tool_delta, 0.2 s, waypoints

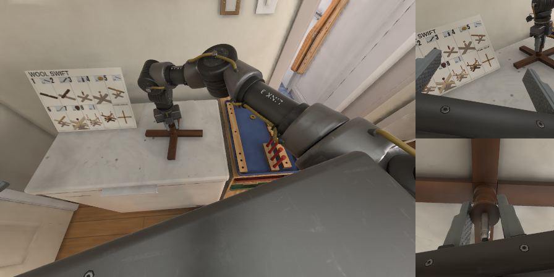R -177 569 441, 0 100 1, 96 0 27, 33. L -570 343 117, 35 8 93, 84 41 -35, 110. Base. Head -19 57. Camera 1488, 0 84 55, 100 0 0

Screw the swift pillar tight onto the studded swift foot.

R499499505500500529489 L500500501 B500500500
